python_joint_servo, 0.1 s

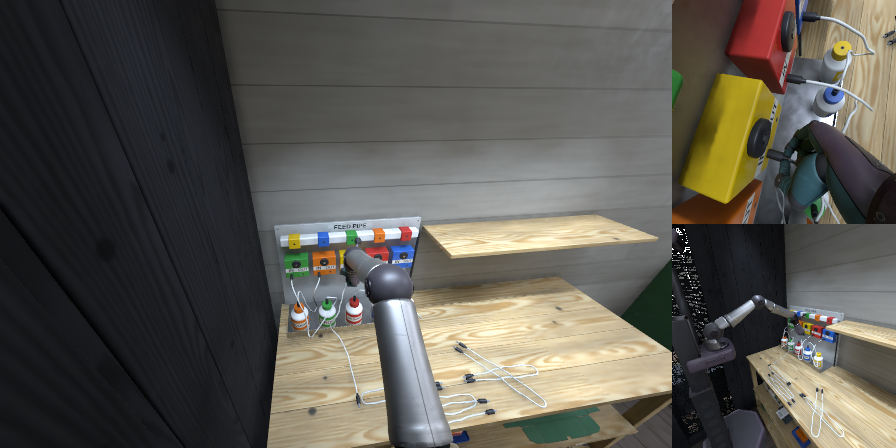R joints 3 64 5 51 -9 39 116, 815 4 228, 55 53 -64, -2 -77 -64, 0, tips 18 41 103, 19 54 106, 7 45 63, -10 43 56, -22 42 51. Torso joints 830. Base. Camera 28 143 924, 88 -11 -47, -13 -99 0
arm.servo_j([0.058, 1.121, 0.086, 0.897, -0.161, 0.681, 2.019])
arm.gripper.move(0.000)
arm.move_thumb(0.018, 0.041, 0.103)
arm.move_index(0.019, 0.054, 0.106)
arm.move_middle(0.007, 0.045, 0.063)
arm.move_ring(-0.010, 0.043, 0.056)
arm.move_little(-0.022, 0.042, 0.051)
torso.move(0.830)
base.move(0.000, 0.000, 0.000)

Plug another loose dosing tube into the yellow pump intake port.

arm.servo_j([0.060, 1.129, 0.092, 0.865, -0.161, 0.691, 2.006])
arm.move_thumb(0.022, 0.064, 0.087)
arm.move_index(0.025, 0.029, 0.087)
arm.move_little(-0.021, 0.041, 0.051)
